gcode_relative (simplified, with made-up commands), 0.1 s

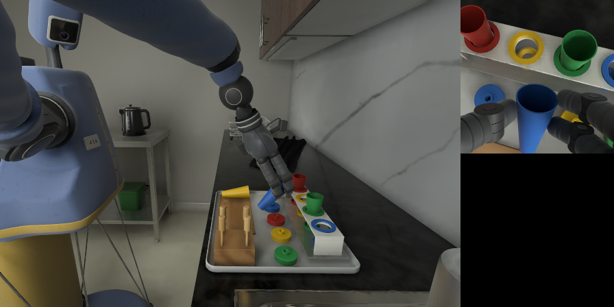R 705 -274 978, 44 9 -89, 11 -99 -4, 32, tips 0 -30 176, 15 28 178, -15 21 178. Base. Camera 525 -839 1219, 9 96 -26, 100 -9 1

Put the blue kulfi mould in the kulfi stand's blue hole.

G91 G1 X5.7 Y-9.3 Z4.6 A-0.4 B-4.0 C0.2 S17.4
